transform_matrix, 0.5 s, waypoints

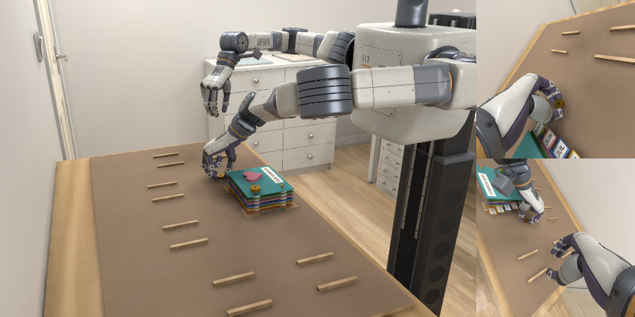R 440 -349 149, 0 1 -100, 83 56 1, 34, tips 15 23 124, 24 71 126, 6 72 125, -10 40 66, -21 39 59. L 505 -152 24, 0 1 -100, -87 50 1, 16, tips 15 -28 125, 24 -61 125, 6 -58 125, -10 -40 59, -21 -40 54. Base. Camera 815 876 518, -31 -87 -39, -94 34 -2
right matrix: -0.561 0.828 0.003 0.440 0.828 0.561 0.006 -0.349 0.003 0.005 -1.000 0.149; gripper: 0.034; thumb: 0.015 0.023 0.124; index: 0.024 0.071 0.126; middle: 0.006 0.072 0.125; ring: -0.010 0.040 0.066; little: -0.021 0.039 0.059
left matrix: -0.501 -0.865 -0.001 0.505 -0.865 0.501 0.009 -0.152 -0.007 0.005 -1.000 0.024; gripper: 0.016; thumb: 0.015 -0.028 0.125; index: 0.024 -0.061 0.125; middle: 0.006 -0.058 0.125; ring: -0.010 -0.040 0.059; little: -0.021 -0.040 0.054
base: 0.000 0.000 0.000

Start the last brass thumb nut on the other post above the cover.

right matrix: -0.557 0.831 0.003 0.441 0.831 0.557 0.007 -0.349 0.004 0.006 -1.000 0.147; gripper: 0.033; thumb: 0.015 0.022 0.124; index: 0.024 0.072 0.126; ring: -0.010 0.040 0.065; little: -0.022 0.039 0.059
left matrix: -0.501 -0.866 -0.002 0.507 -0.866 0.501 -0.004 -0.147 0.004 -0.001 -1.000 0.059; gripper: 0.002; thumb: 0.016 -0.042 0.122; index: 0.023 -0.055 0.123; middle: 0.006 -0.054 0.123; ring: -0.010 -0.042 0.057; little: -0.021 -0.041 0.052
base: 0.000 0.001 0.000
